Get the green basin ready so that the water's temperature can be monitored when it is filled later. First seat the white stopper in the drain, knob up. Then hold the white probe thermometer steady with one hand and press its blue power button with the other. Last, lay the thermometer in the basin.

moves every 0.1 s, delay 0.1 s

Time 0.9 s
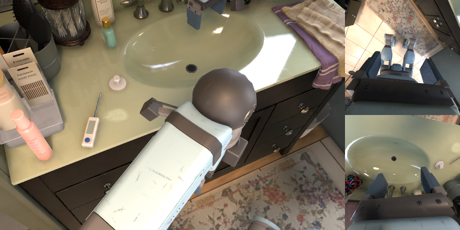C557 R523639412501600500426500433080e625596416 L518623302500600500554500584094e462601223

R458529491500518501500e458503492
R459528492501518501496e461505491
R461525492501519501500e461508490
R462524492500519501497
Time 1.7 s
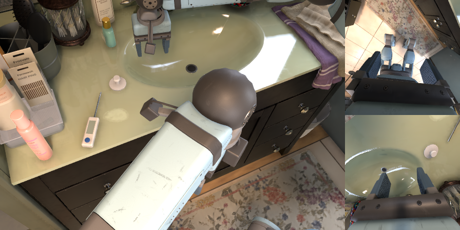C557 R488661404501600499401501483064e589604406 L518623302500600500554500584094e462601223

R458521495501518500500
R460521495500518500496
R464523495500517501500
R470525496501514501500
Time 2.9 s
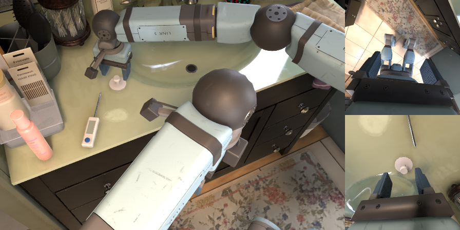C557 R463681400500600500403500525056e560619384 L518623302500600500554500584094e462601223

R499509501
R499516501500500500496
R499522501500500500496
R499522501500500500495
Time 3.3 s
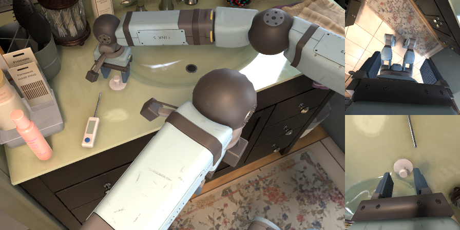C557 R462686400500600500403500525048e560621383 L518623302500600500554500584094e462601223

R499517500
R500510500
hold
hold
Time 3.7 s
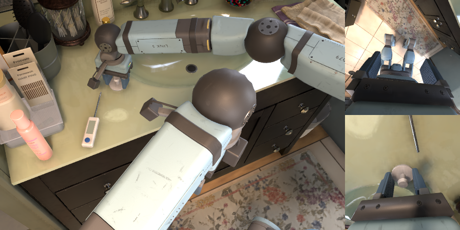C557 R462692400500600500403500525045e558626381 L518623302500600500554500584094e462601223

R500500500500500500496
hold
R500500500500500500496
hold
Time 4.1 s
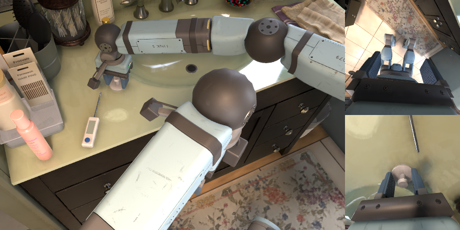C557 R462692400500600500403500525037e558626381 L518623302500600500554500584094e462601223

R500500500500500500496
R500500500
R500500500500500500496
hold
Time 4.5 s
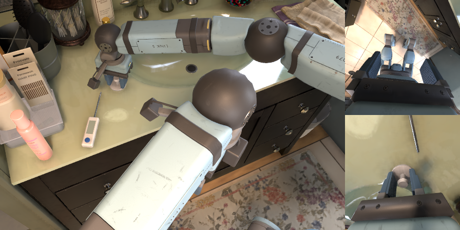C557 R462692400500600500403500525029e558626381 L518623302500600500554500584094e462601223

R500500500500500500496
hold
R500500500500500500496
hold
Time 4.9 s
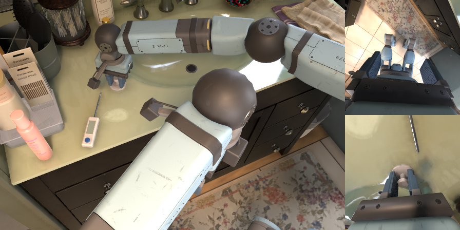C557 R462692400500600500403500525022e558626381 L518623302500600500554500584094e462601223

R500500500500500500496
hold
R500500500500500500496
hold
R500500500500500500496
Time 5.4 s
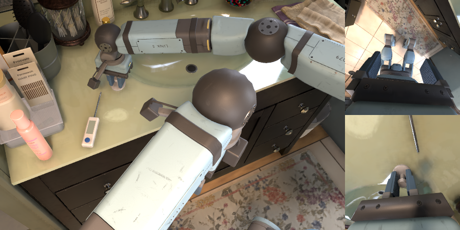C557 R462692400500600500403500525018e558626381 L518623302500600500554500584094e462601223

hold
R500500500500500500496
R500498500
R500493501500502500496
R502486502500505500500
R508480506500509500500
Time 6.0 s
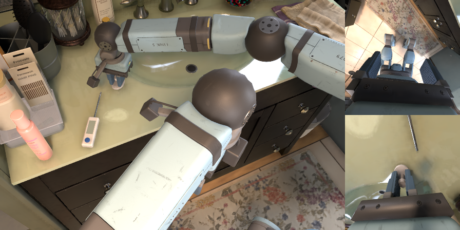C557 R462690401500600500404500528015e558625381 L518623302500600500554500584094e462601223

R516479511500512500506
R526486519500515500500
R534495525500518500500e533487530
R539501528499519500500
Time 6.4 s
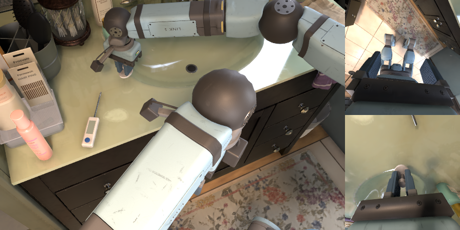C557 R471683407500600500411500546015e566619390 L518623302500600500554500584094e462601223

R540504529499519500500
R541509528500518500500
R541512528500518500500
R538515526500518499500
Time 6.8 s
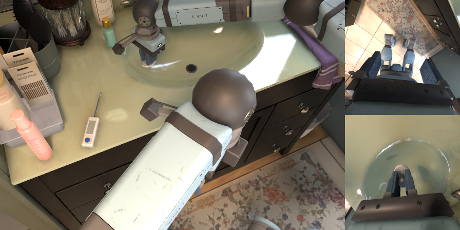C557 R488686420499600500428499570015e582616403 L518623302500600500554500584094e462601223

R535518523500518499500
R532518520500518500500
R530518519500518500500
R530520518500518500500
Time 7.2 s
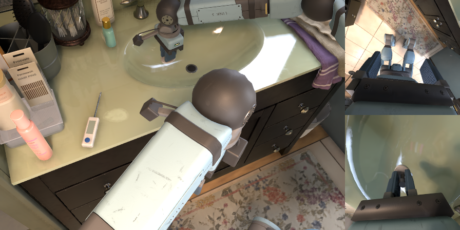C557 R503693430500600500450500587015e596618410 L518623302500600500554500584094e462601223

R531523518500518500500e522506508
R534525520500519500500e524504507
R535526521500518500500
R534527519500516500500
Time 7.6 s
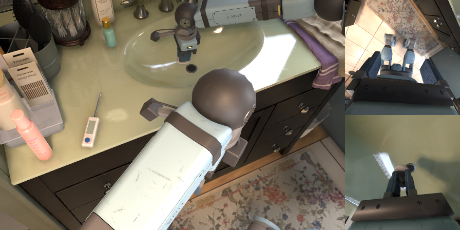C557 R517704439500600500477500597015e606621414 L518623302500600500554500584094e462601223

R530525517500513500500
R521517513500509500500
R513511507500505500500
hold
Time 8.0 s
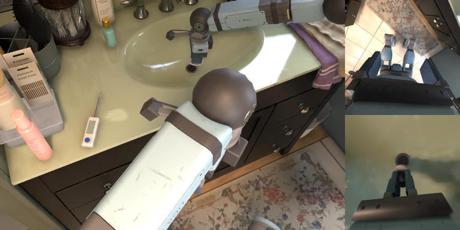C557 R528713446500600500494500600015e614625416 L518623302500600500554500584094e462601223

R501501501500501500500
hold
R500500500
R499500500
R496503500
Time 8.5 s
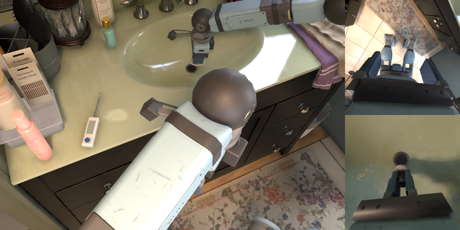C557 R529714447500600500496500600015e615626416 L518623302500600500554500584094e462601223

R493508500
R491512500
R490514500
R493512500
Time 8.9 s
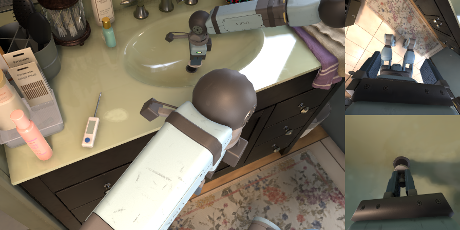C557 R527717446500600500496500600015e611628414 L518623302500600500554500584094e462601223

R497510500
R499510500
R500510501
R500510500
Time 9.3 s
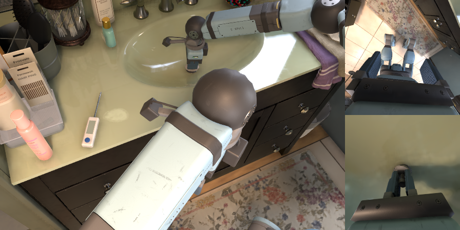C557 R525722446500600500496500600015e608631413 L518623302500600500554500584094e462601223

R501512500
hold
R501513500
hold
hold
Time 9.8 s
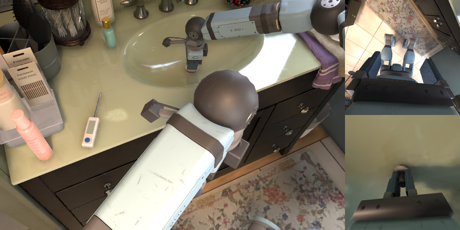C557 R524722447499600500496500600015e607632413 L518623301500600500554500584094e462601223

R501509500
R501505500
R501502500
R501498500
hold
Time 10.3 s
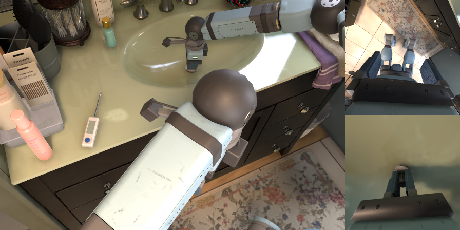C557 R524722447500600500496500600015e608632413 L518623302500600500554500584094e462601223

hold
hold
R500498500500500500529
hold
hold
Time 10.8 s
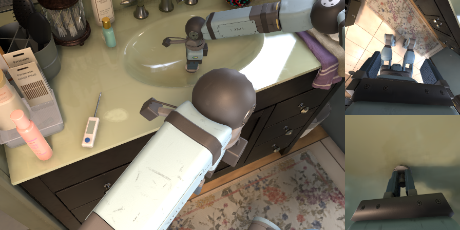C557 R525722447500600500496500600017e608631413 L518623302500600500554500584094e462601223

hold
hold
hold
R500493500500502500500 L497502501501500500500e499499496
R499485499500504500500 L494505501502499499493e499497493
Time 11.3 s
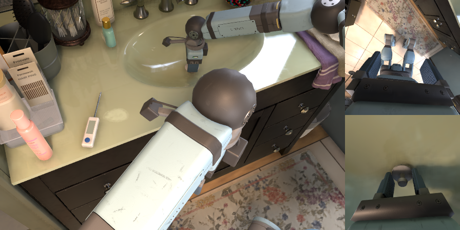C557 R525722447500600500496500600044e608631413 L518623302500600500554500584094e462601223

R494474496500508500500 L489509502503498499500e496502488
R488466490500512500500 L485513503505497499485
R477465482500516500500e491479499 L479518505507496498500
R468469475500518499503e480481495 L474521506509495497491
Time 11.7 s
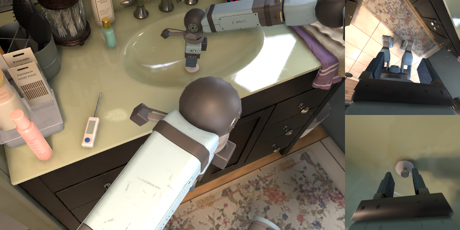C557 R522711444500600500508500600044e609626414 L514627303501600505551495586079e461602218

R464473472500518499500 L471523506510494497500
R464476472500518500500 L471523507511494497492
R465476472500518500500 L473522508511494496500
R466477473500518500500 L474522507511494496493
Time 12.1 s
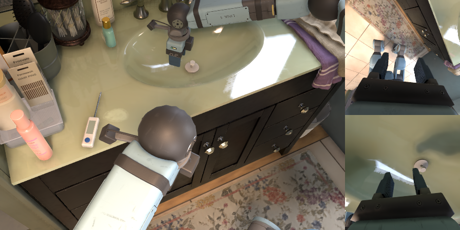C557 R507699432500600500535500594047e600619411 L501637306504598520543480588062e458612208

R466479472500518500500 L473522506512494497500
R467481471500518500500 L474521507512494497492
R468482471500519501500 L475520507511494497500
R470484471499519501500 L475520507511494497492
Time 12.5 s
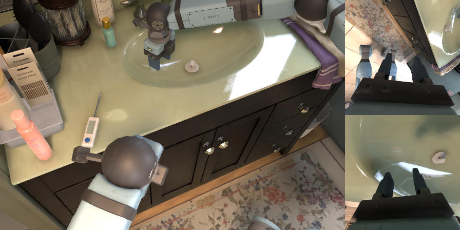C557 R493689420500600500559500581047e588615406 L490646309507593537534463586047e457623198

R471487469499518500500e473492484 L474520506511493496500
R471488467500518500503 L474520506511493496493
R471488465500518500500 L474520506512494497500
R471490463500518500500 L474521507511494497492
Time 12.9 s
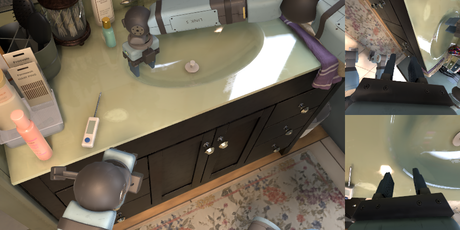C557 R480683406500600500580500560050e577612399 L478655311507585553523447582032e459632190

R471492461500518500500 L474521507511494497500
R472494460500518500500 L473521507512494497491
R472495459500519500500 L472521506511494496500
R471496457500519500500 L472522506511494496493
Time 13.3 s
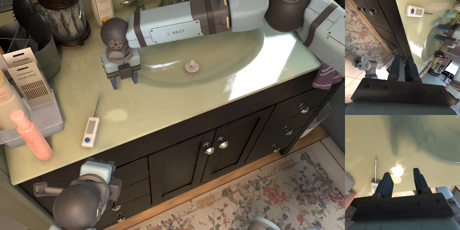C557 R468679388500600500593500536050e566611389 L466665314505574567513433573015e461642184

R471498456500518500500 L472522506511494497500
R472500458500517500500 L472521506510494498500
R475504464500516500500 L477518505508495498500
R478509472500513501500 L482514504506496498494
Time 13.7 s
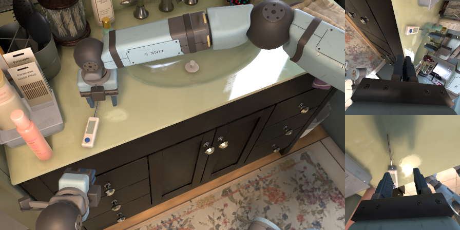C557 R456678369500600500600500509050e554612375 L454674316502562579504421562006e464650181

R484512484500509501500 L488509503504498499500
R491512494500506500500 L493506502502499500500
R496507500 L497503501
hold
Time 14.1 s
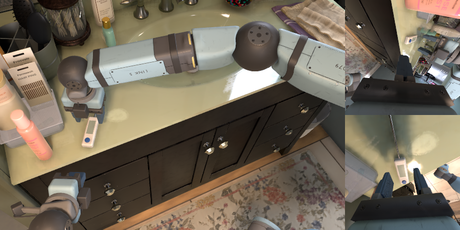C557 R449682361500600500600500493050e547617365 L448679317500557582500418557000e465654181

R500500500 L500500500
hold
R500501500
R500506500 L500501504501500499500
R500512500500500500497 L500502510502501499500e499500508
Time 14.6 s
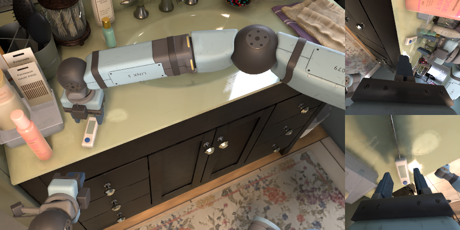C557 R448683361500600500600500493050e547617364 L448679318499557582500418557000e465654181

R500519500 L499505520505502500500
R499522501 L499507528507502500500
R499520500 L500508534509503499500
R500514500 L501507537510504500500
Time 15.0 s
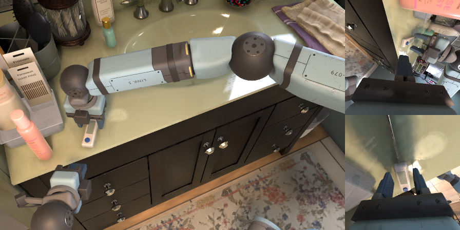C557 R448690361500600500600500493047e546622363 L447681326502551586501414551000e466657188

R500506501 L501507533507503500500
R501502500500500500492 L501506528503501500500
L501504525
R500500500 L501503523
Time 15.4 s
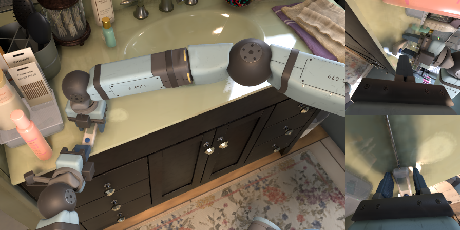C557 R448694361500600500600500493047e546624362 L447684340506542591503409542000e469664201

R499500500500500500492 L501502518
R500500500500500500492 L501501512
R500500500500500500492 L501501506
R500500500500500500492
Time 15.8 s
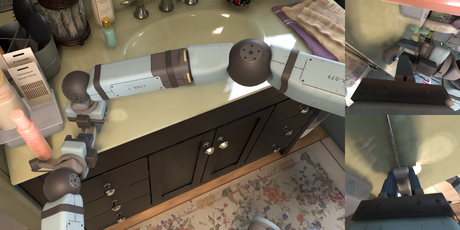C557 R448694361500600500600500493031e546624362 L447685348506542591503409542000e470664210

hold
R500500500500500500492
hold
L500504500
L500508500
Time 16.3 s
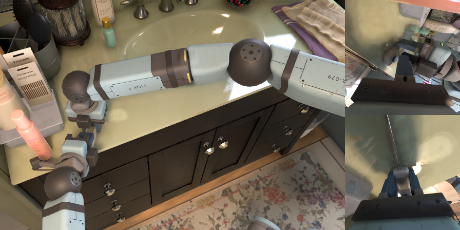C557 R448694361500600500600500493030e546624362 L447685349506542591503409542000e470664210

L500510500
L500511500
L500512500
L500514500
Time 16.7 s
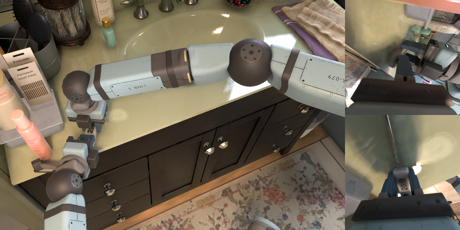C557 R448694361500600500600500493030e546624362 L447688349505541591503409541000e471666210

L500514500
hold
hold
L499509499
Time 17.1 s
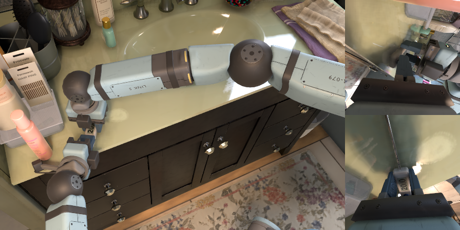C557 R449694361500600500600500493030e545625361 L448688349506540592503408540000e472667210

L499504498
L499494494
R500499501 L498485488
R501493502500501500500 L497484476
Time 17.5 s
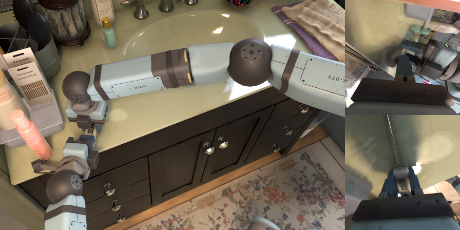C557 R448694361500600500600500493030e546624362 L447687348506541591503409541000e471666209

R503487504500503500500 L497487466
R511483515499507501500 L497491458
R519483527498510501500e520481533 L496492457
R527489538497512501500e527482540 L496493461
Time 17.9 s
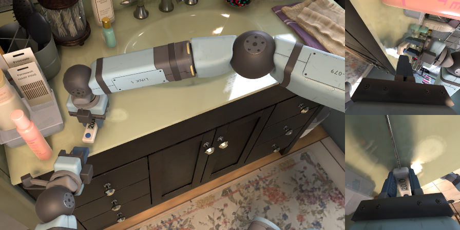C557 R450690364499600500599501488030e548620367 L446682334505542591503409542000e468663195

R531495543497513501500 L498494467
R531498544497513501500 L499496477
R531498544497513501500 L498497486
R531500544497513501500 L499499494
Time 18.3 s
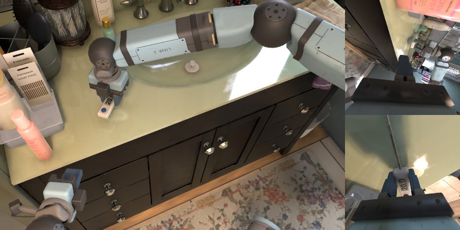C557 R462686382497600496595502469030e561615384 L446679319505542591503409542000e468661180

R532501545497514501500 L500500498
R532502544498514501500
R531503543498514501500
R531505543498514501500
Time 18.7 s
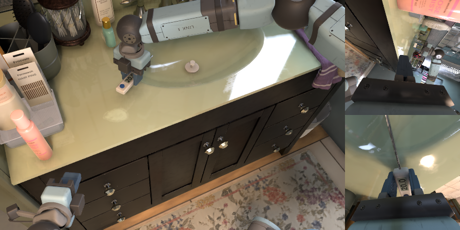C557 R476687402494600493586501450030e575614397 L445679317506542591503409542000e468661179

R532509543497513501500
R532514542498509501500
R531518540499505501500
R530524537500504500500
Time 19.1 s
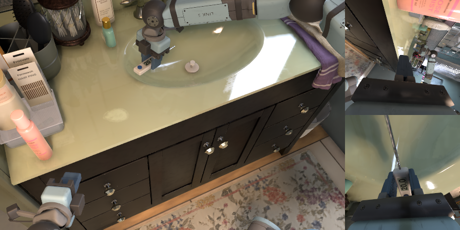C557 R489691421491599490576501435030e587616406 L445679317506542591503409542000e468661179

R528530533500505500500
R526536529499506501500
R523538525499506501500e509518502
R517537519499505500500
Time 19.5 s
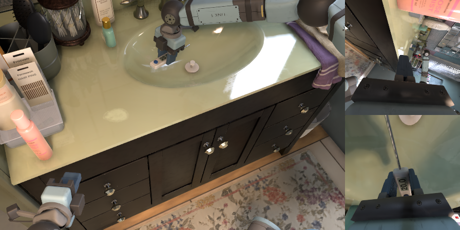C557 R501703436489599490571500429030e595623409 L445679317506542591503409542000e468661179

R509534510500503500500
R503526504500502500500
R501517501
R500512499
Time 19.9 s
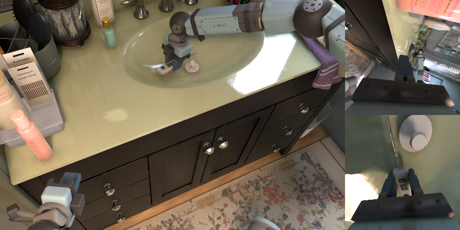C557 R506718442489599489567500425030e594632408 L445679317506542591503409542000e468661179

R500509500
R500505500
R500504500
hold
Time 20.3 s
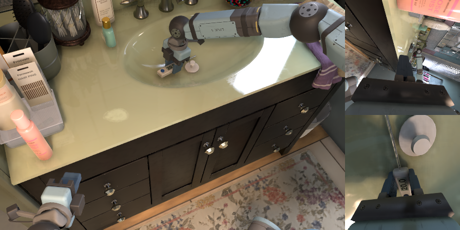C557 R506721442490599491566500425030e593634407 L445679317506542591503409542000e468661179

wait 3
L500501501
L500501502
hold
hold
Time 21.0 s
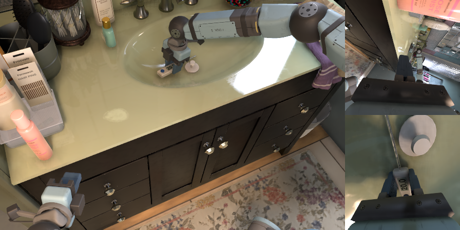C557 R506721442490599491566500425030e593634407 L446679317506542591503409542000e468661179

hold
R500503500499499502515 L499500500500500500540
L499500500500500500540
L500501501500500500540
L500501501500500500540
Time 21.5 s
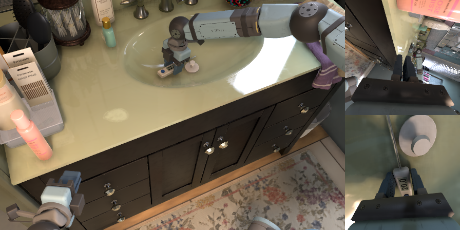C557 R506722442489599491566500425045e593634407 L445679317506542591503409542018e468661179

R500500500499500501500 L500500500500500500540
L500500500500500500540
L500500500500500500525
hold
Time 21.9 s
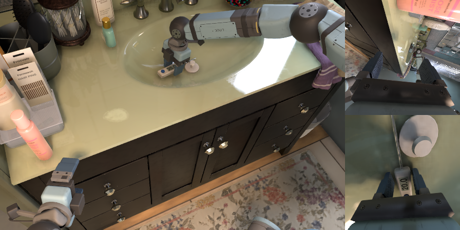C557 R506722442488599490566500425045e593634407 L445679318506542591503409542094e468661179

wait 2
R500497500
R500492500
R501481499
R501468497
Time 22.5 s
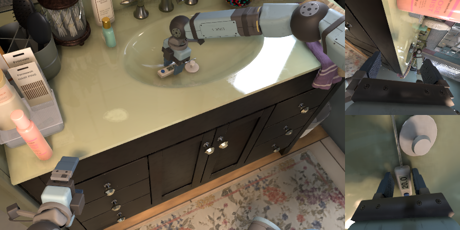C557 R506720442488599490566500425045e594633407 L445679318506542591503409542094e468661179

R502458493
R505454487
R508456483
R508461482
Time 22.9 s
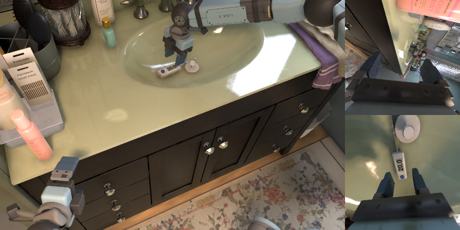C557 R508704439488599490566500425045e601622412 L445679318506542591503409542094e468661179

R507469484
R505480489
R502490494
hold
